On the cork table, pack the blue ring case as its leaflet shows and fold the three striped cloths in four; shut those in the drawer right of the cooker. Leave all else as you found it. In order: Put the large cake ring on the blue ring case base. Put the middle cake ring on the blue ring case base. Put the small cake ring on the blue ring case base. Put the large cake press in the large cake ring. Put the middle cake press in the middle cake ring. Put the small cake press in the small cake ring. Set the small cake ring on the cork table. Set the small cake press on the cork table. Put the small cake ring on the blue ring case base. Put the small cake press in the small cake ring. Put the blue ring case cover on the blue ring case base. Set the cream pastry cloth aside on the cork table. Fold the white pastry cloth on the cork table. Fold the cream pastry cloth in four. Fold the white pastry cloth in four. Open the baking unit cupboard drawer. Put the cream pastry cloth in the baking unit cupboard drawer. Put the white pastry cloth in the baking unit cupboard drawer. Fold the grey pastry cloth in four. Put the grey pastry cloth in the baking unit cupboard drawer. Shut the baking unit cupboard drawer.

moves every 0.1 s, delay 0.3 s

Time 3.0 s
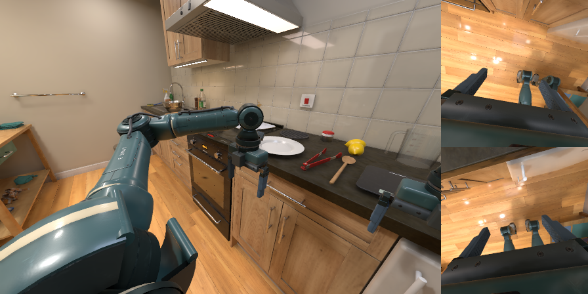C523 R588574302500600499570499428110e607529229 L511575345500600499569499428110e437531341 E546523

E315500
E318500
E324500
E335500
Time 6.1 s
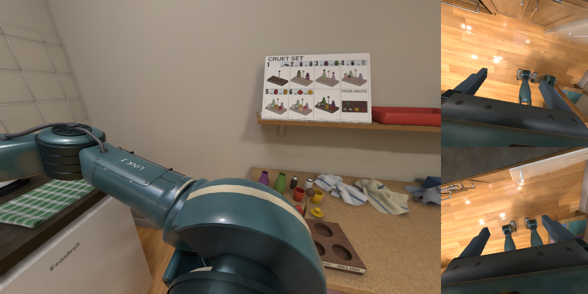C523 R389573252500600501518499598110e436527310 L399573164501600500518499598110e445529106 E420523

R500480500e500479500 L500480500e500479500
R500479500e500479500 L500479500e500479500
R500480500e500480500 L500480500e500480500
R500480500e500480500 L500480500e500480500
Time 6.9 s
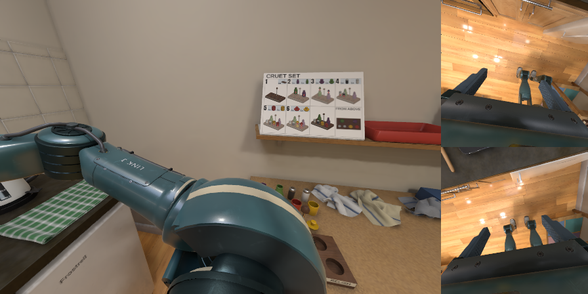C523 R389573252500600501518499598110e436528310 L399573164501600500518499598110e445530106 E420523

hold
L500500500
hold
hold
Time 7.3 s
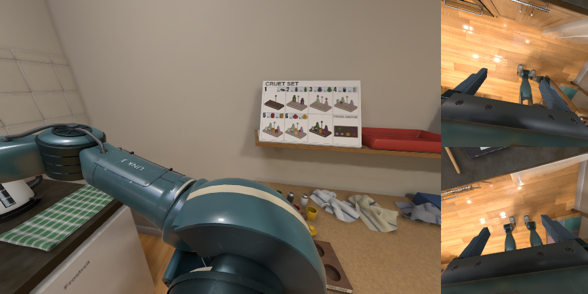C523 R389574252500600501518499598110e436529310 L399575164501600500518499598110e445531106 E420523

hold
hold
B499500496
B498500490
B497500482
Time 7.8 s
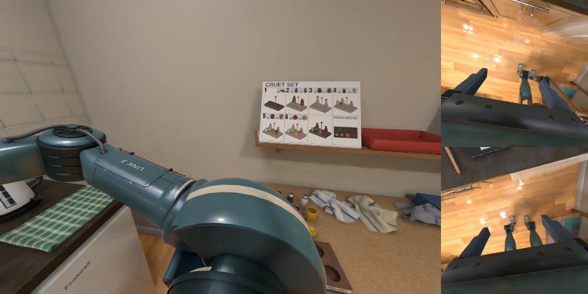C523 R389574252500600501518499598110e436529310 L399575164501600500518499598110e445531106 E420523

B495500475
B494500468
B493500462
B492500456
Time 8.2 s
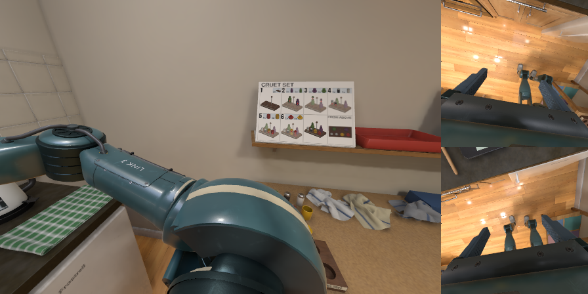C523 R389574252500600501518499598110e437529311 L399575164501600500518499598110e444531107 E420523

B490501450
B489501445
B488501439
B488501434
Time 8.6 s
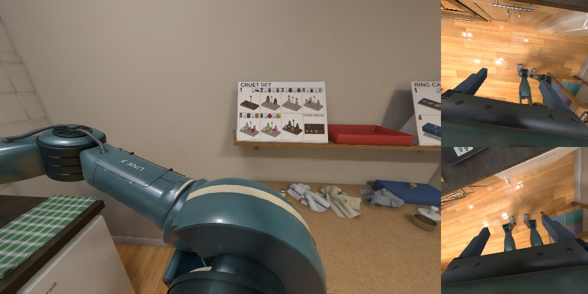C523 R389574252500600501518499598110e438529311 L399575164501600500518499598110e444531107 E420523

B487501430
B486501426
B485501423
B485501419
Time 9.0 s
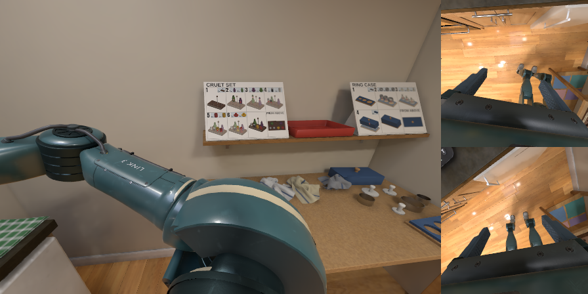C523 R389574252500600501518499598110e436529310 L399575164501600500518499598110e445531106 E420523

B485501417
B484501416
B484501415
B484501414
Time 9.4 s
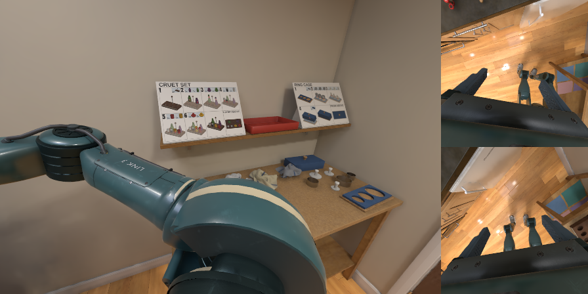C523 R389574252500600501518499598110e436529310 L399575164501600500518499598110e445531106 E420523

B484501414
B484501414
B484502416
B484502418
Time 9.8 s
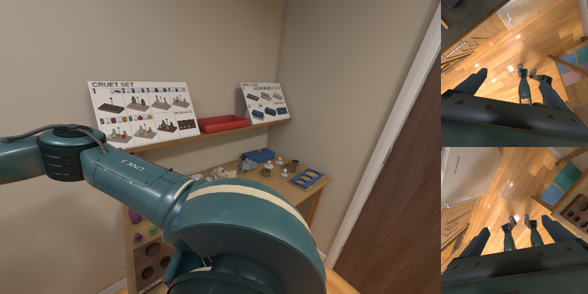C523 R389574252500600501518499598110e436529310 L399575164501600500518499598110e445531106 E420523

B485501420
B486501423
B486501427
B487501430
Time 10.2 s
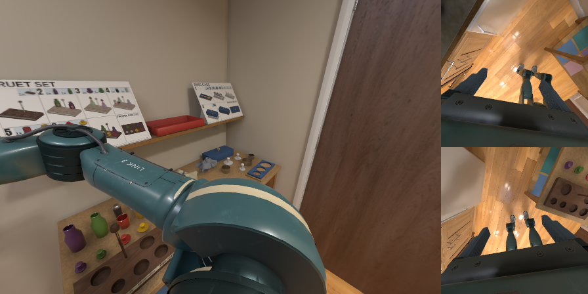C523 R389574252500600501518499598110e439529312 L399575164501600500518499598110e443531108 E420523

B488500435
B489500440
B489500446
B490501451
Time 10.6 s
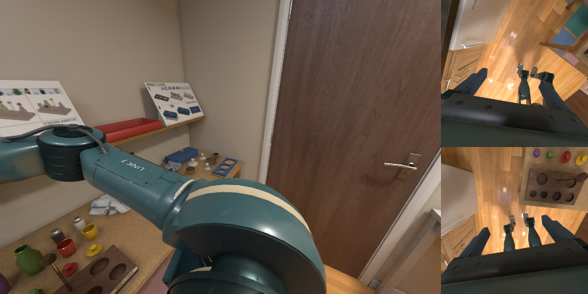C523 R389574252500600501518499598110e436529310 L399575164501600500518500598110e445531106 E420523

B492501457
B493500463
B494500469
B496500476
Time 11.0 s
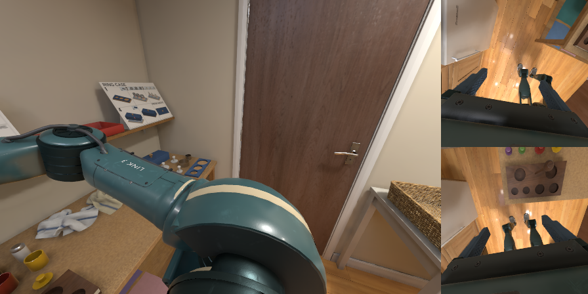C523 R389574252500600500518499598110e436529310 L399575164501600500518500598110e445531106 E420523

B497500484
B498500491
hold
hold
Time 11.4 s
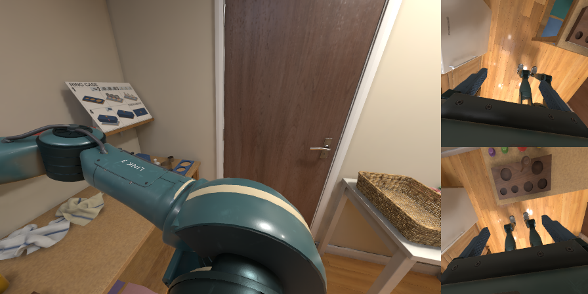C523 R389574252500600501518499598110e436529310 L399575164501600500518500598110e445531106 E420523

hold
hold
hold
E505501
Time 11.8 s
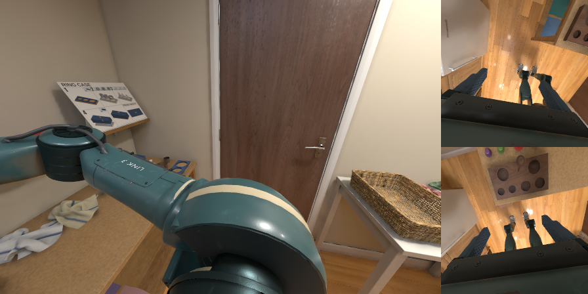C523 R389574252500600501518499598110e436529310 L399575164501600500518499598110e445531106 E420523

E526504
E558509
E591513
E613516
E617517
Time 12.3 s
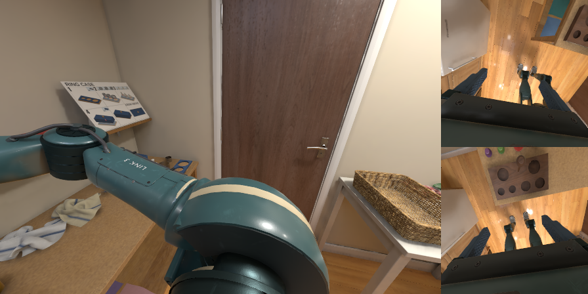C524 R390574258500600501523499597110e441528313 L396574170501600500523499597110e439530109 E423523

E601515
E569510
hold
hold
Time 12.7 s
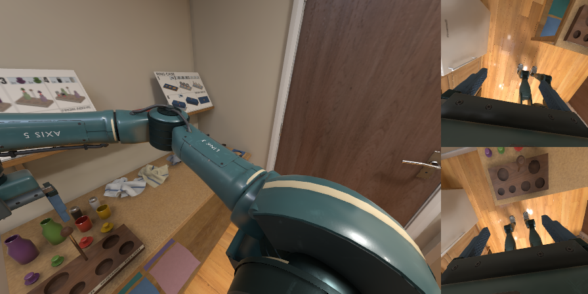C527 R415573303501600500563499577110e485527331 L382573222501600500564499577110e394529149 E449527

hold
hold
hold
hold
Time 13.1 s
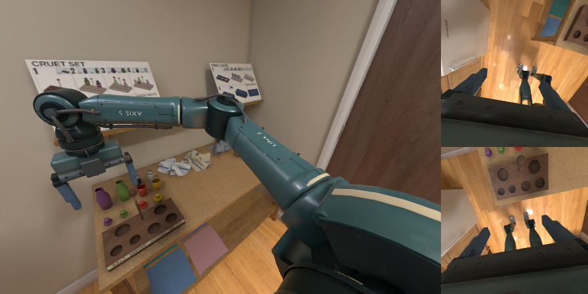C529 R431572317501600500576499565110e504526332 L383572243501600500576499565110e382528169 E460529

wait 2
B500498500
B500495500
B501492500
B501490500
B501488500
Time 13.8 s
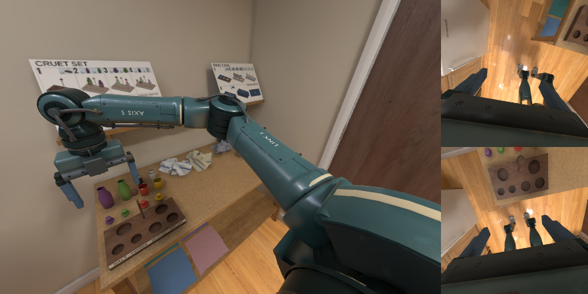C529 R431572318501600500576499565110e504526332 L383572244501600500576499564110e382528169 E460529

B501486499
B501484499
B502481499
B502479500
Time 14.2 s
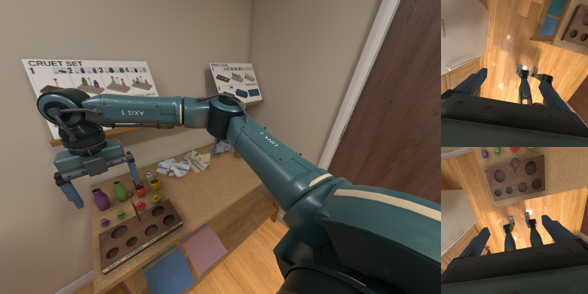C529 R431572318501600500576499565110e504526333 L383572244501600500576499564110e382528169 E460529

B502477500
B502476500
B502474499
B502472499
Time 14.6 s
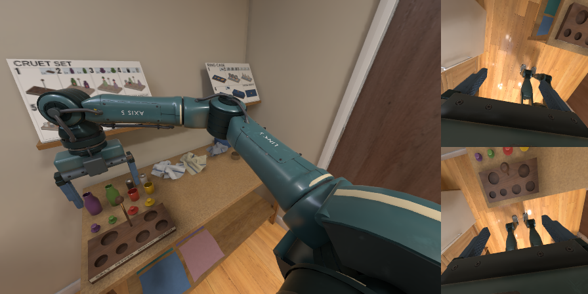C529 R431572318501600500576499565110e503526331 L383572244501600500576499564110e381528168 E460529

B502470499
B502468499
B503467499
B503466499
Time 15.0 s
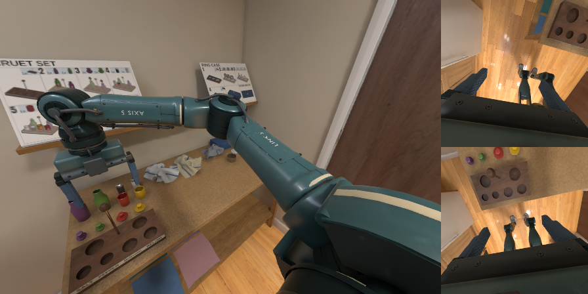C529 R431572318501600500576499565110e504526332 L383572244501600500576499564110e382528169 E460529

B503465499
B503463499
B503462499
B503461499
